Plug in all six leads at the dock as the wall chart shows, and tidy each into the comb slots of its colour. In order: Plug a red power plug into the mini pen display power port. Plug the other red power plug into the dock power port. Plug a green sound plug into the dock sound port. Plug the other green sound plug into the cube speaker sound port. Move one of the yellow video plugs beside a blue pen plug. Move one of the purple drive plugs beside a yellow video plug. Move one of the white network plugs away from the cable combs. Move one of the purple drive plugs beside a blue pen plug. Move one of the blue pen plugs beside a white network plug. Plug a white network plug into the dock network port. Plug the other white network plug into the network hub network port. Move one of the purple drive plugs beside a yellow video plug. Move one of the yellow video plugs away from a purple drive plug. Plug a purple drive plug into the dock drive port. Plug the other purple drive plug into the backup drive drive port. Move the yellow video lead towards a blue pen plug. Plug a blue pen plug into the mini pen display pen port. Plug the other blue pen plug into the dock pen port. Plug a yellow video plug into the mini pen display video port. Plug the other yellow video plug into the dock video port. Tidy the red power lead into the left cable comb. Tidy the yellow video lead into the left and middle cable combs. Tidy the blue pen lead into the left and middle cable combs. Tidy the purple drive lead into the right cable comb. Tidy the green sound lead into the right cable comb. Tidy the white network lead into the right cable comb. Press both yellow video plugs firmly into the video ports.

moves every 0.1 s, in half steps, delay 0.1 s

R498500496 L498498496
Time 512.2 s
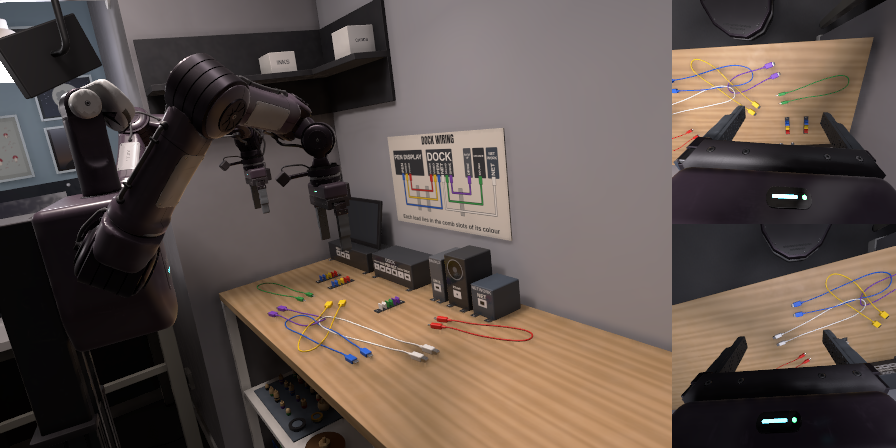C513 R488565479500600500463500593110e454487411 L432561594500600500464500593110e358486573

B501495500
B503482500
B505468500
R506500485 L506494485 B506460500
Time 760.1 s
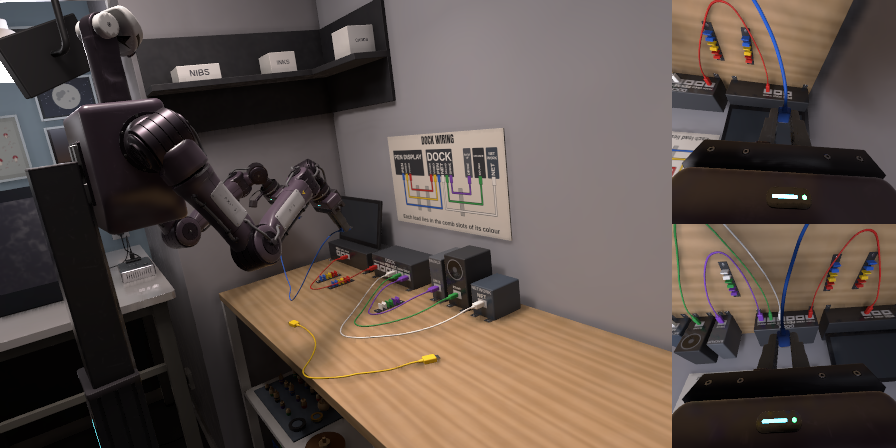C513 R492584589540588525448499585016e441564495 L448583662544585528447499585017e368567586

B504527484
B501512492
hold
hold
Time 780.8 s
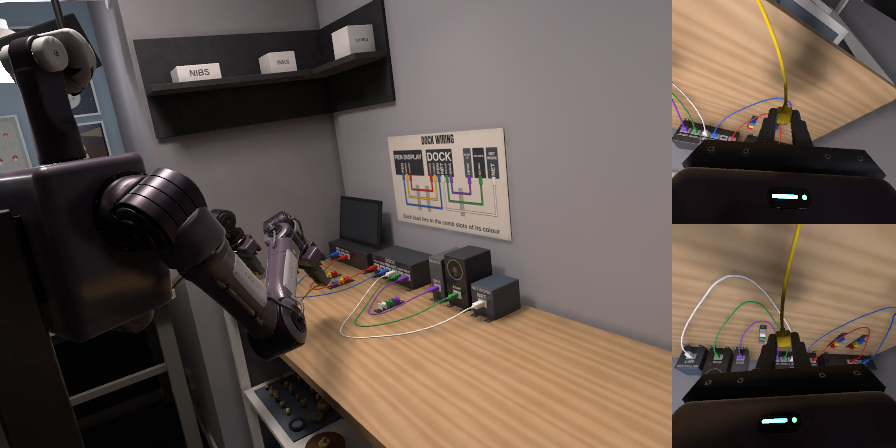C513 R472608546535586538427500568019e456589437 L420608591529589536422500563020e358593501

R491494507
L498496498
hold
hold
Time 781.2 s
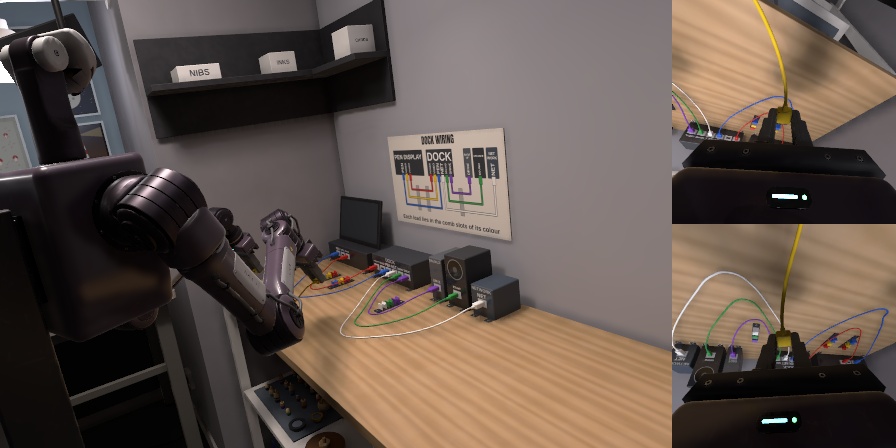C513 R470607548534586539425500566019e455588440 L420608592530589534425500566020e361592501

R500498498
hold
L501498496
R501498496
L501498496
L501498496500502500500
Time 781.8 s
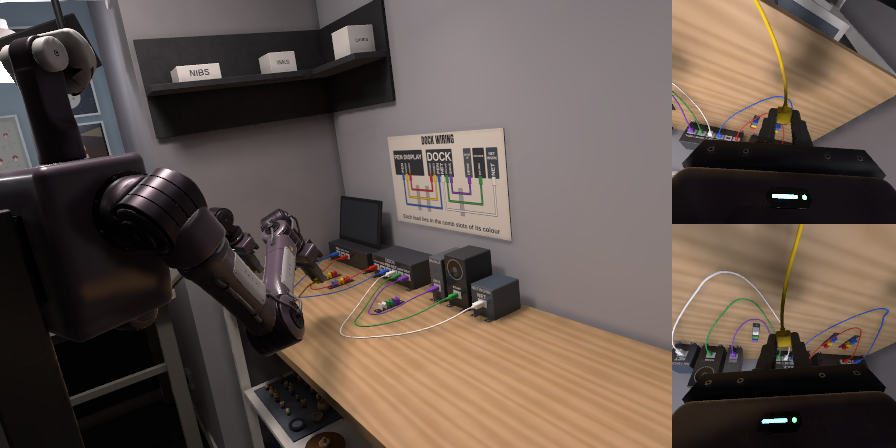C513 R470607547534586539425500566019e455588440 L420608592530589534425500566020e361592501

hold
hold
B501502499
B505508495
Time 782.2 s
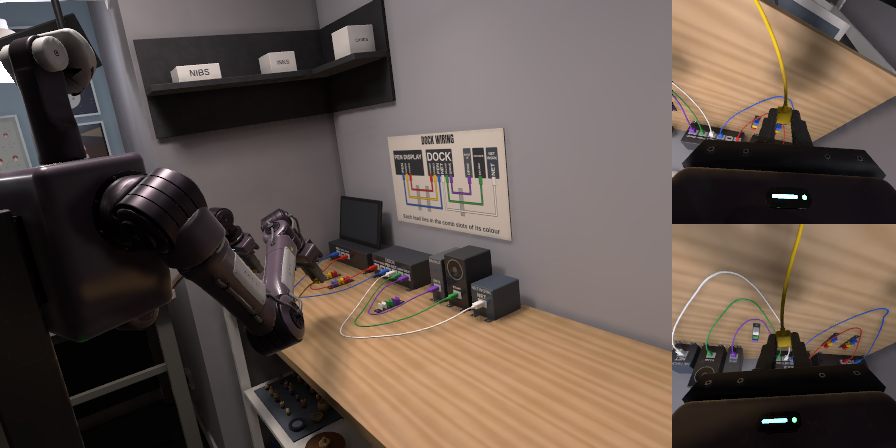C513 R470607547534586539425500566019e455588440 L420608592531589534425500567020e361592501

L498498498 B511516490
B517524485
R497502506 B523532481
B528539477
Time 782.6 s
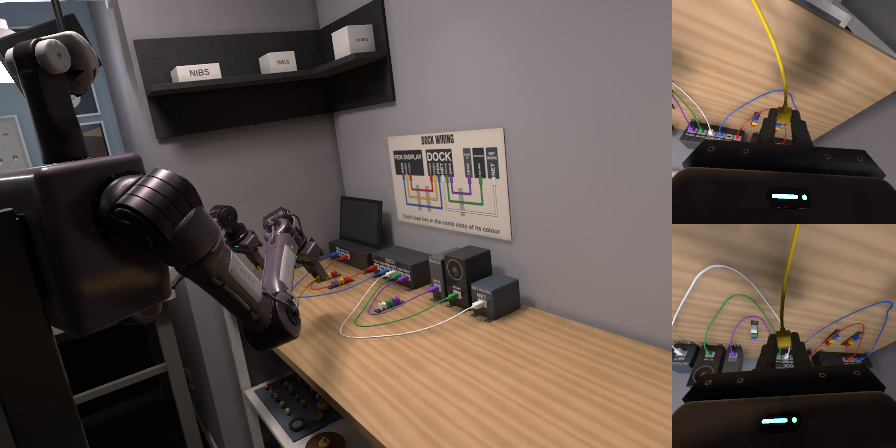C513 R472607553535586538427499569019e453588445 L423607599532589533428500569020e361592508

B532544473
B534548470
B536551468
B538552468
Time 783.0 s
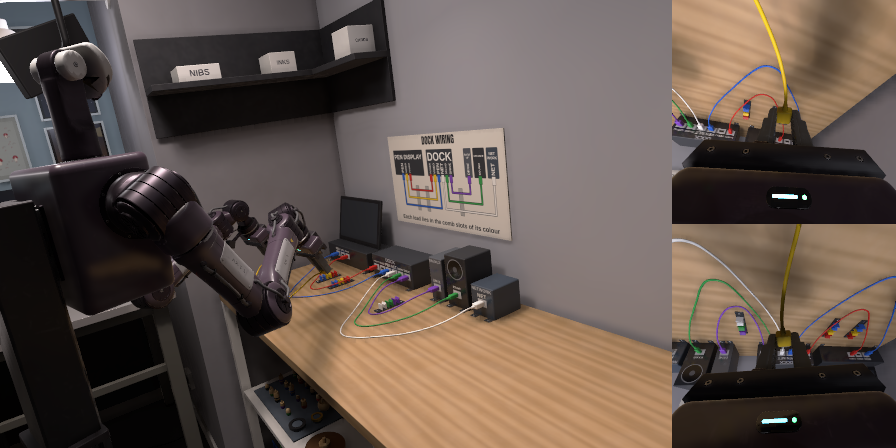C513 R475608568538586534434500575019e447588461 L430608618535589530434500575020e360592532

B539553467
B538552467
B537551468
L499496496 B534547471
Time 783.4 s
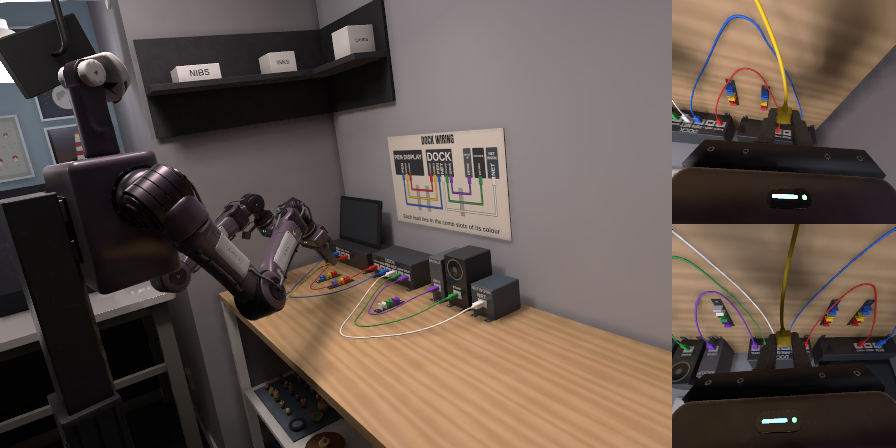C513 R480608585541586530442500581019e442588481 L441608640537589526442500582020e363592560

B530542474
B526537477
B522531481
B516523486
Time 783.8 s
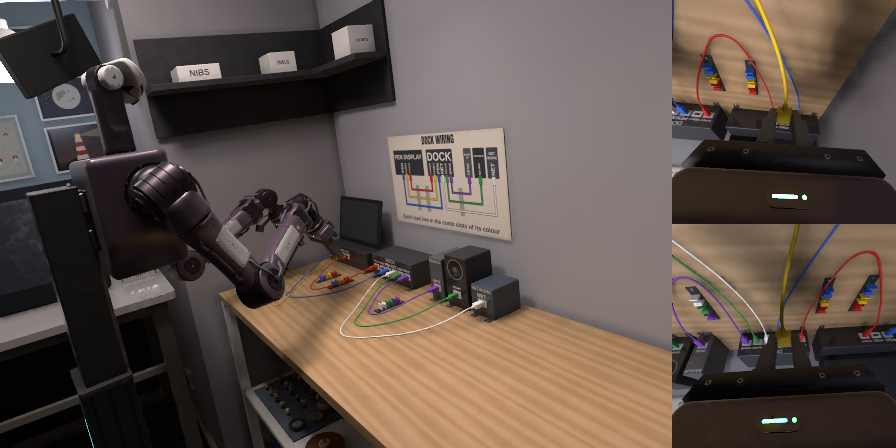C513 R485608598544586527448500586019e439588498 L451608655539589523449500586020e367592583

B510515491
B504506496
hold
hold
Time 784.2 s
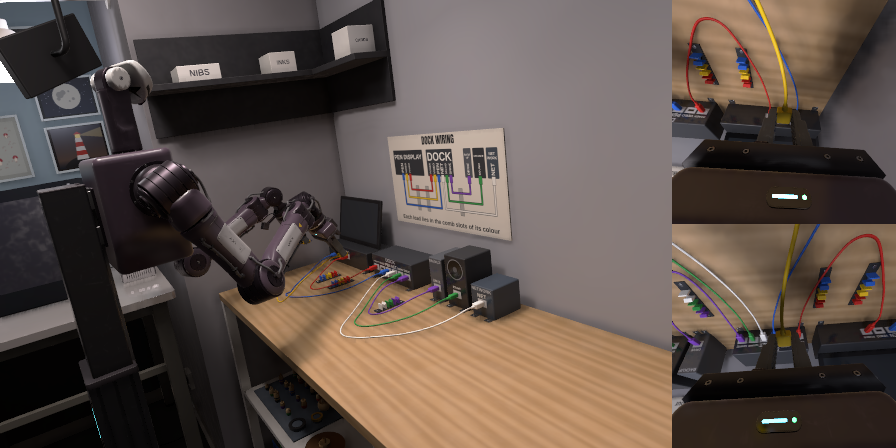C513 R487608602544586526450500587019e439588504 L454608660540589522451500587020e368592592

hold
hold
hold
hold
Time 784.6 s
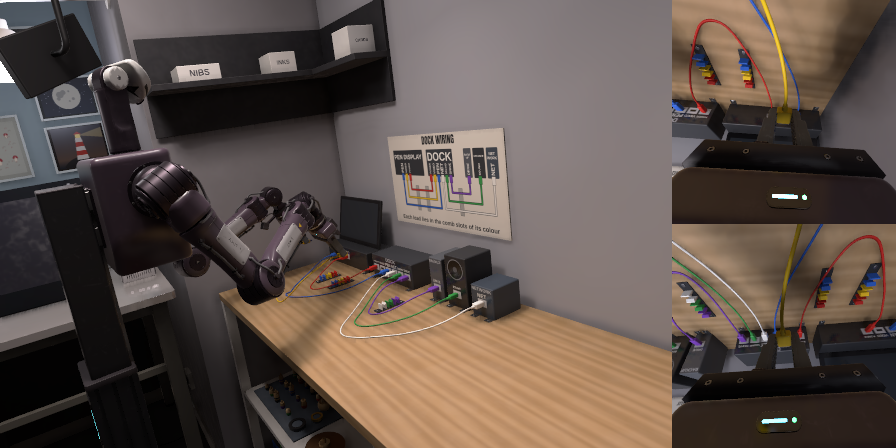C513 R487608601544586526450500587019e439588504 L454608659540589522451500587020e369592592

hold
hold
hold
hold
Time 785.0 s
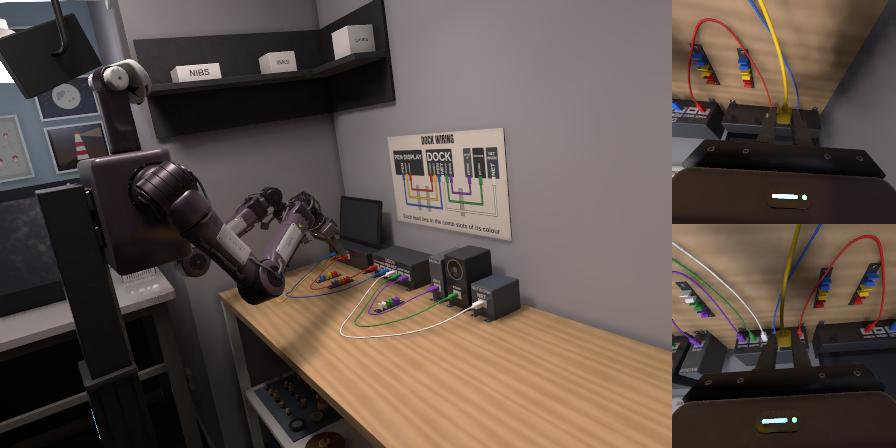C513 R487607601544586526450500587019e439588504 L454607659540589522451500587020e369592592

R506508503 L506508503
R517518510 L517518510
R531534518 L531534520
R542546527 L542546529
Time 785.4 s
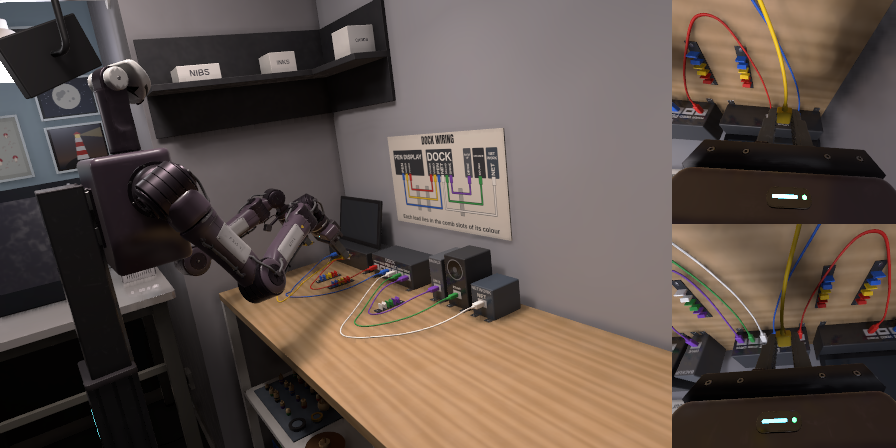C513 R490611603544586526450500587019e439588505 L457611661540589522451500587020e369592593

R550556532 L550556532
R555560533 L555560533
R552554532 L555556533
R548544530 L550544530502500498500
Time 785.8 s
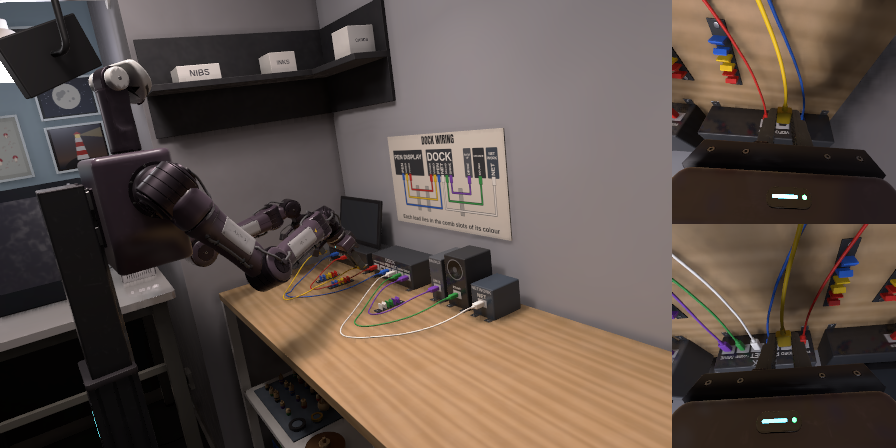C513 R502624610544586525450500587019e443583511 L468624669539589522451500587020e373587601

R539530523 L540530525
R530516516 L533516518
R521506509 L521506509
R511500507500500500500 L511500505
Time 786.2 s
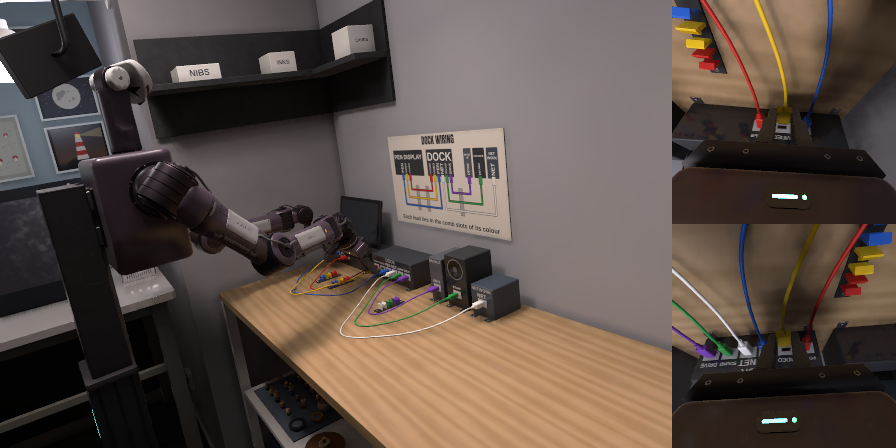C513 R510630616544586526450500587019e446576519 L477631675540589522451500587020e381579608

R504498501 L504498499
hold
hold
hold
hold
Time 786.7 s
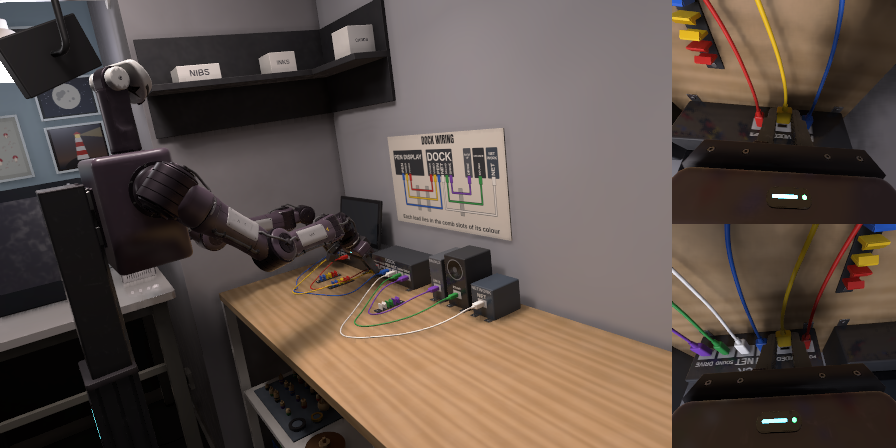C513 R512631617544586525450500587019e446574522 L478631675540589523451500587020e382577609

hold
R499498494 L498496496
hold
hold
R498498496
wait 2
R500498498 L500498498
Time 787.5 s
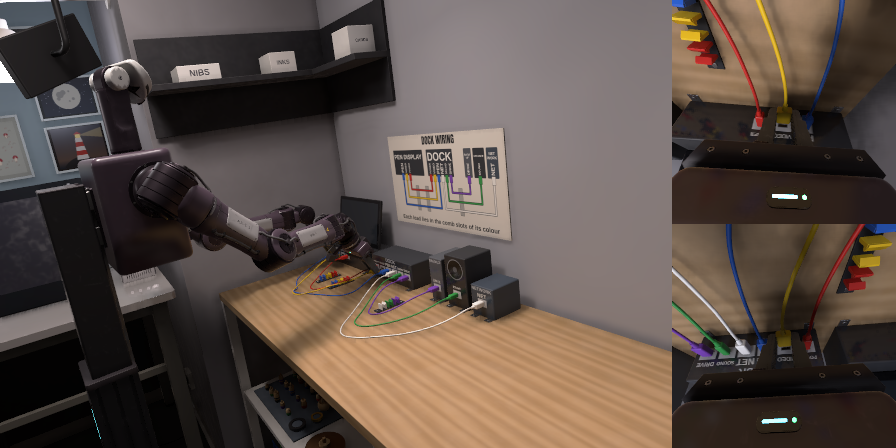C513 R512631616544586525450500587019e446574521 L478631675540589523451500587020e382577609

R504498499500502500500 L504496499
R508496503 L508496501502500502500
R511496505 L511498505
R513496506 L513496506
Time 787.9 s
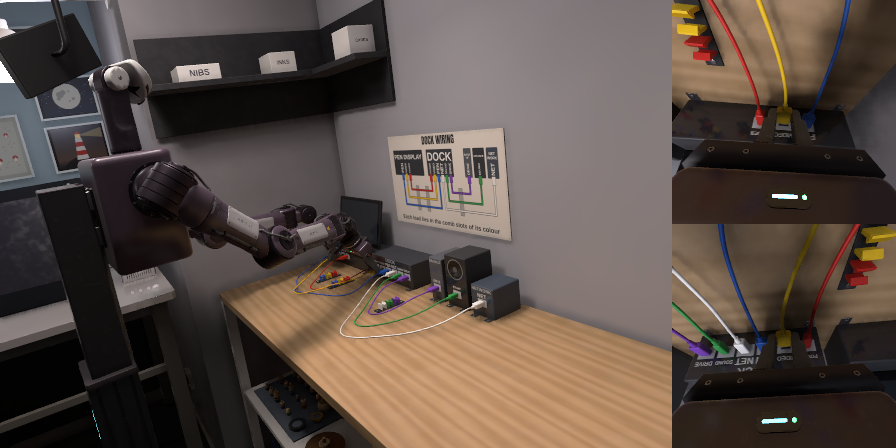C513 R513631617544586525451500587019e446573523 L480631676540589523451499587020e383576610

R515496506500500502500 L513496506498500500500
R517494508 L517494508
R519496510502500498500 L519494510502498498500
R521498507510500485500 L519498510510498485500
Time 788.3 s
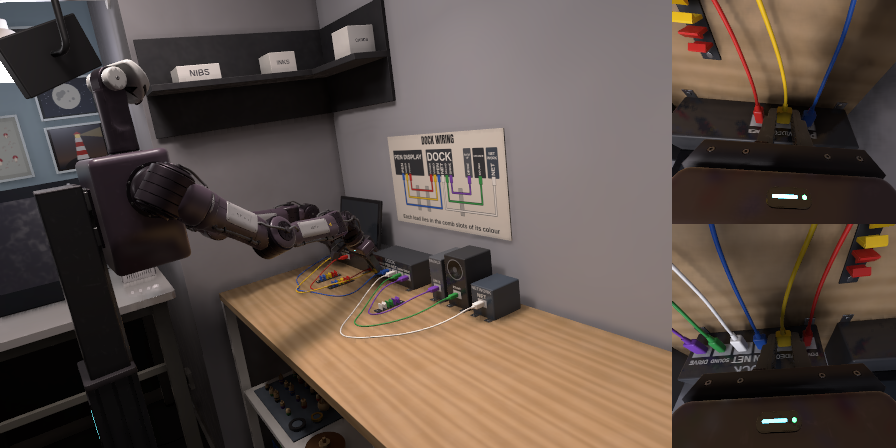C513 R515631618543587524451500587019e447568528 L482631677538590522451500587020e387570613

R517498506515500476500 L515498506515500476500
R515496504509500489500 L513496504507500489500
R515492506497500508500 L513492506495500509500
R513492506495502509500 L513492506495500509500
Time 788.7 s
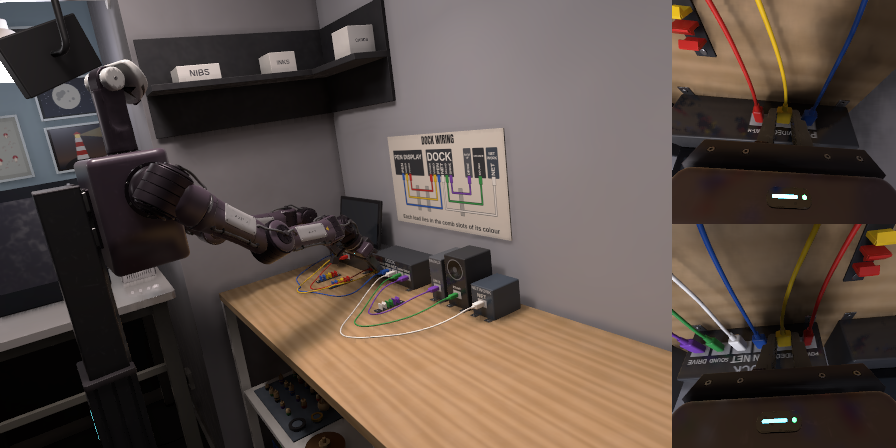C513 R516631619547584527451500587019e447570525 L482631677543587525451500587020e385573611

hold
hold
R508496503504500498500 L508494503
R504494499 L504494499502500498500
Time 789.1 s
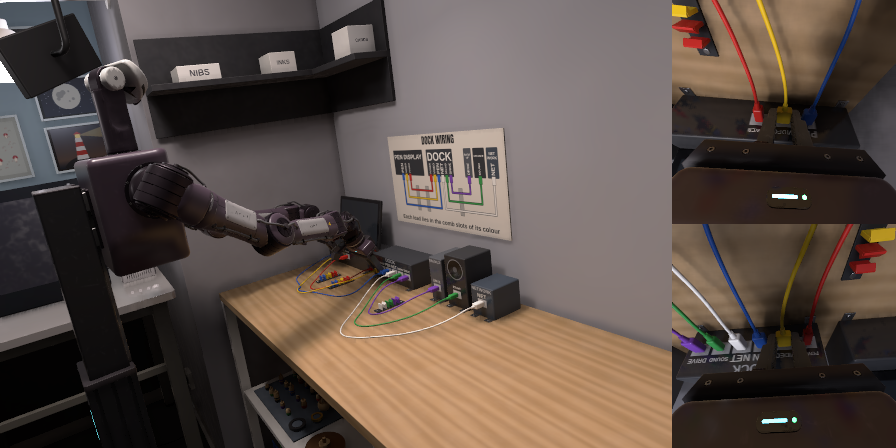C513 R516631619544586524451501587019e447566529 L482631677540589523451500587020e388568613

R499494496 L499494496
R495494495 L495494495
R495494493502500500500 L495494495
hold
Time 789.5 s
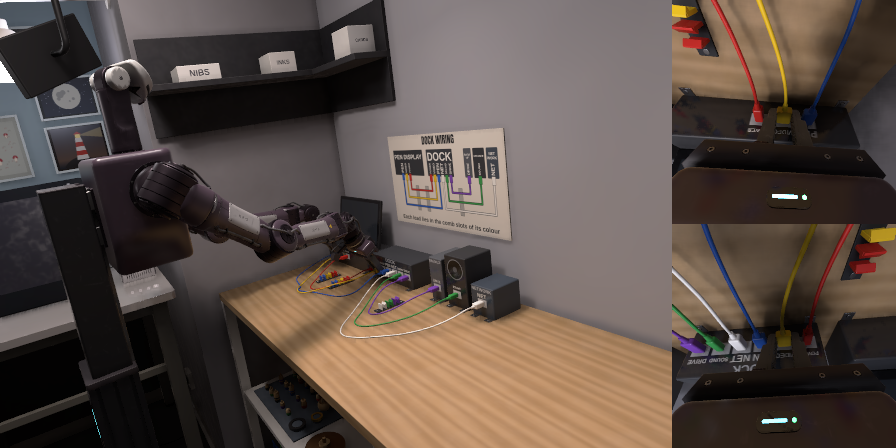C513 R516631619545586525451500587019e447570526 L482631677540589523451499587020e386572612

hold
hold
hold
L493492493
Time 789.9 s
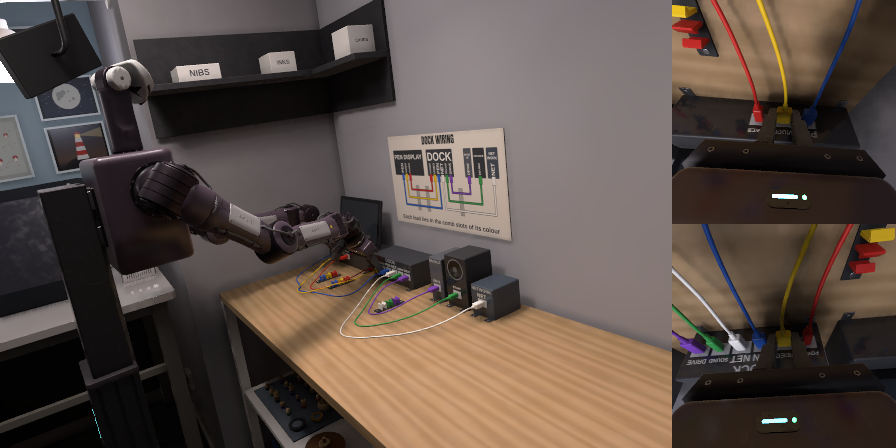C513 R516631619544586525451500587019e447570525 L482631677540589523451500587020e386573612

L491490493
hold
hold
R497494494 L495490495
R501494496500500500510 L499490496500500500510
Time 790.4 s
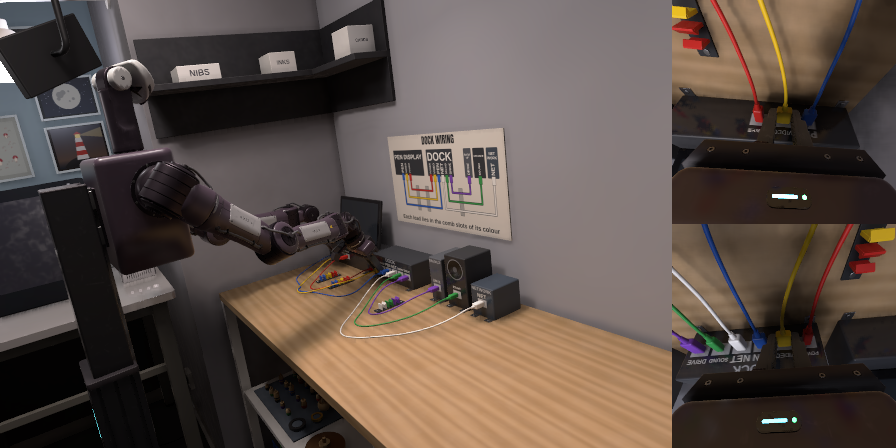C513 R516631619544586525451500587019e447571525 L482631677540589523451500587020e385574611

R502494498500500500506 L499490496500500500506
hold
hold
hold
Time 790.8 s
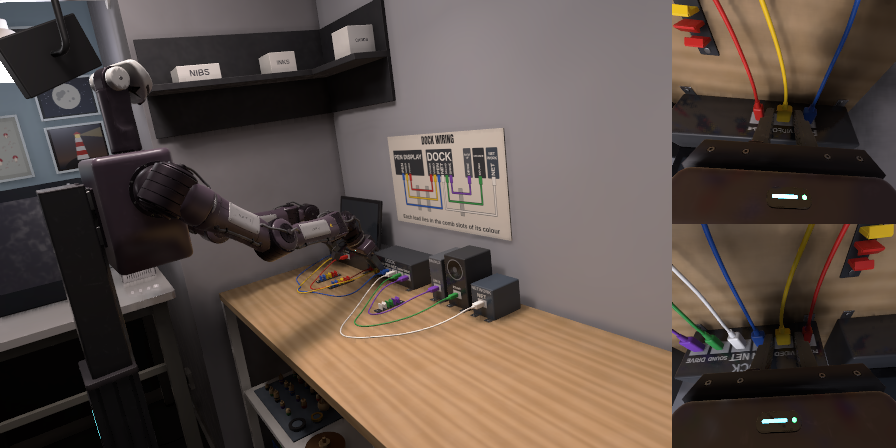C513 R516630619544586525451500587029e447569526 L482630677540589523451500587030e386572612

R495492495 L493492495
R489482491 L489482493
R478472483 L476472485
R464464474 L463462477
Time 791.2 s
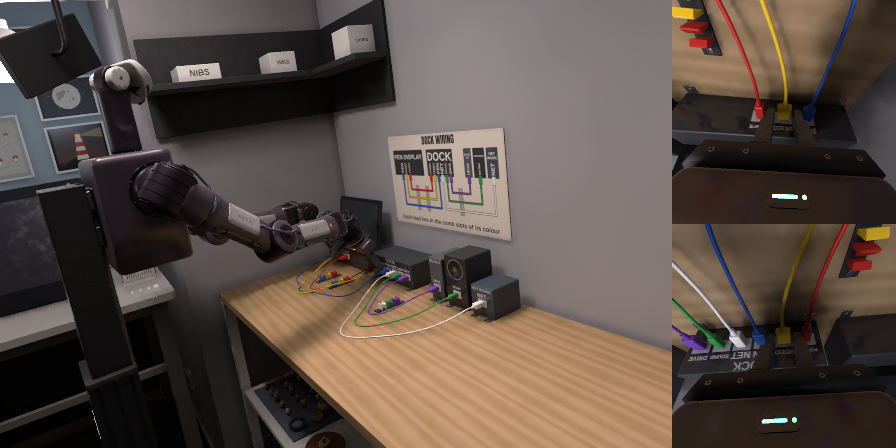C513 R515629619544586525451500587025e447570525 L481629677540589523451500587026e385574611

R449462466 L449460466
R439464464 L441464461
R446474469 L447476466
R463486477 L463486479
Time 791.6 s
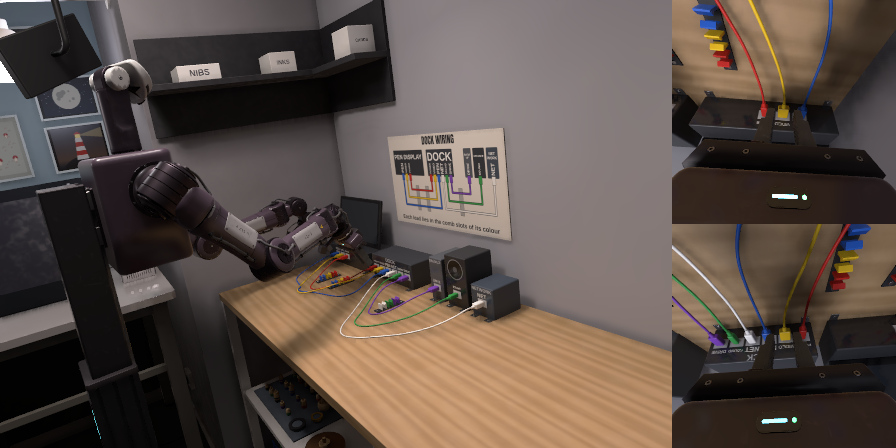C513 R505621613544586525451500587025e444580515 L471621671540588523451499587026e376584604

R482496488 L482494488
hold
R500498498
L498498498
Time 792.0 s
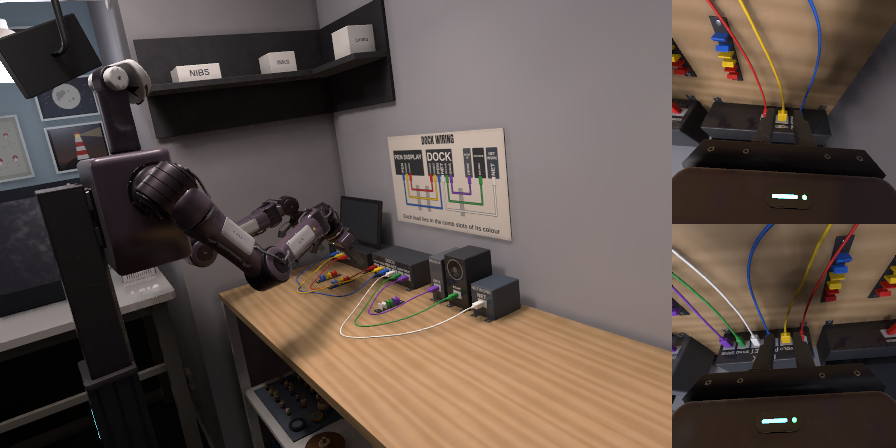C513 R500620610544586525451500587025e443583512 L466619668540589523451500587026e373587601

hold
R498498496
L500500498
L502502500
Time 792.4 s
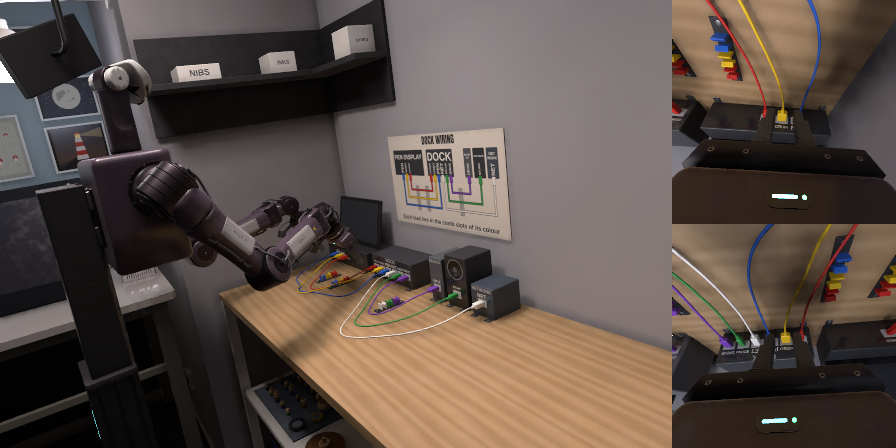C513 R500619610544586525451500587025e443583512 L466619668540589523451500587026e373587601

L502500500
hold
hold
hold
R496498501500504502500
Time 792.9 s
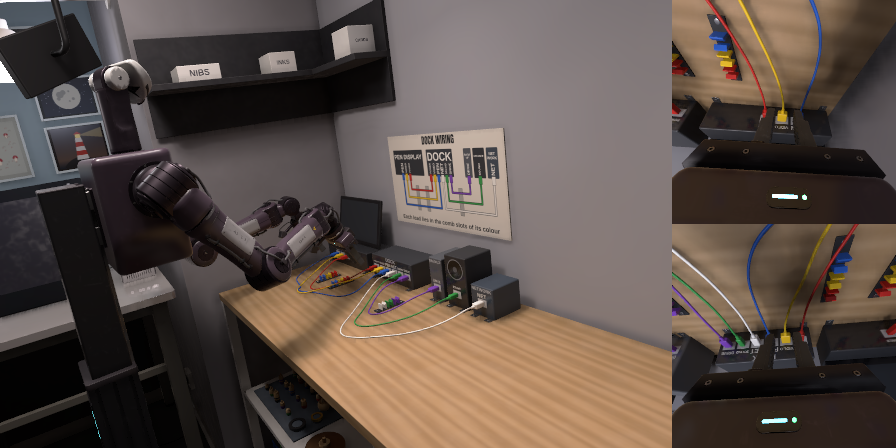C513 R500619610544586525451500587025e443583512 L466619668540589523451500587026e373587601

R489496506501514510500e503486524
R476490515502526518500e499478540
R463484523503536524500e491472556
R451482524502538528500e486468562
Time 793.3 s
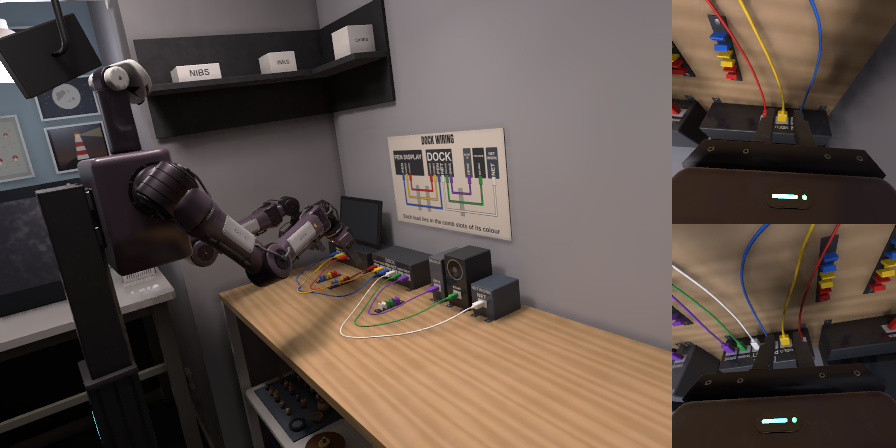C513 R497619612540589521461496592025e442581516 L466619668540589523451500587026e373587601

R452482518499534524500e487468556
R465488511498522514500
R482492502499510506500
hold
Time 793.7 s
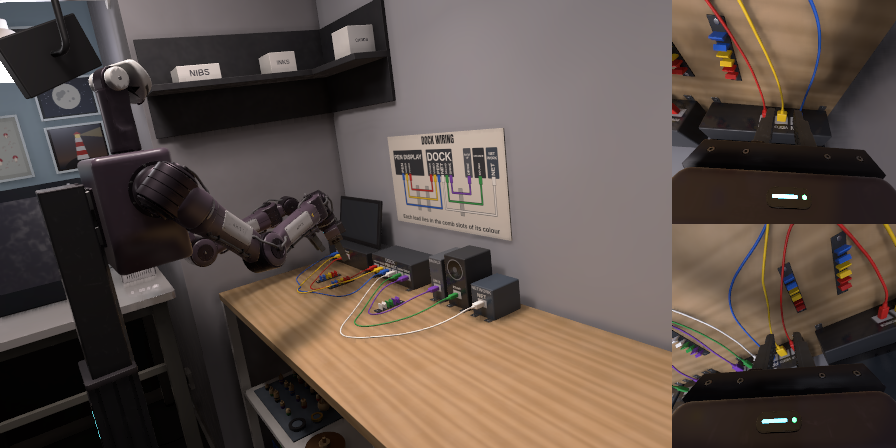C513 R488616617529595513485491599025e439576526 L466620668540589523451500587026e373587601

R499498496
hold
R500498498500500500494 L500498498500500500493
R500498498 L499496494500496500500
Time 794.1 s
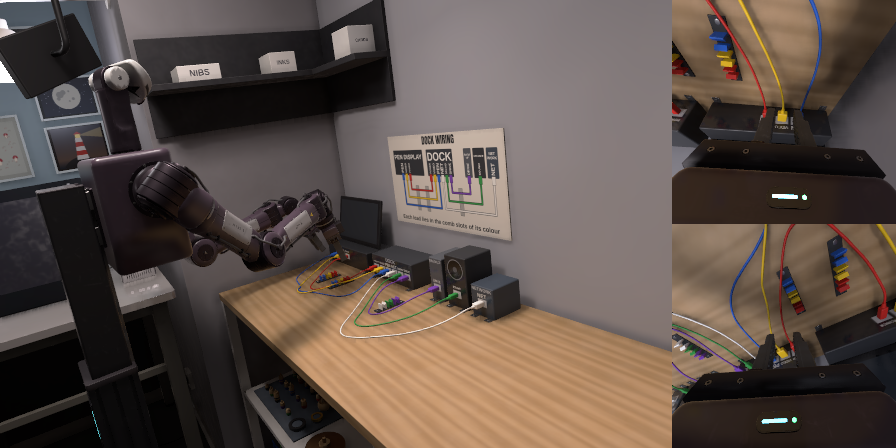C513 R487615617528595512487491599025e439576527 L466619668540589523451500587026e373587601

L496494488498492502500
L495494478495484507500
L496494470493476509500
L495492464491472509500
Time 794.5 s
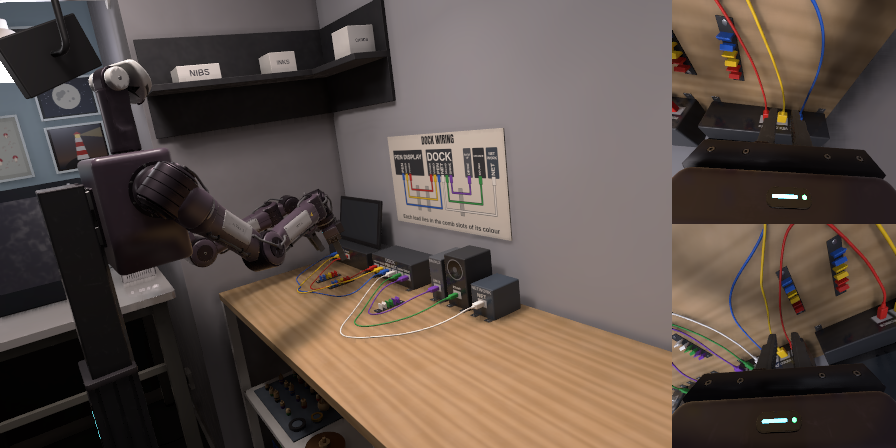C513 R487615617528595512487492599019e439575527 L466619666536590524445500583019e373587601

L495490462489470507500
L497490460487470508500
R500498498 L497490460487470508500
L495490462487472508500
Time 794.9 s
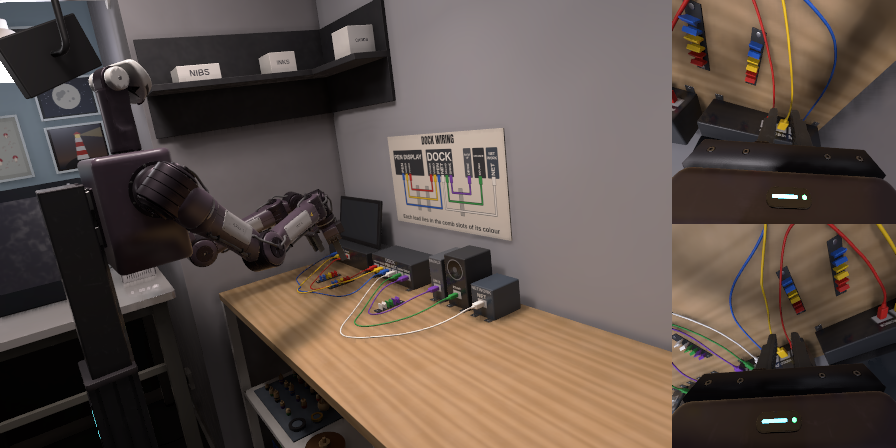C513 R487615617528595512487492599019e439575527 L465617659525594523427503569019e374586602

L495492464487474508500
L496492470491478505500
L497494480494486503500
L496496488496492501500
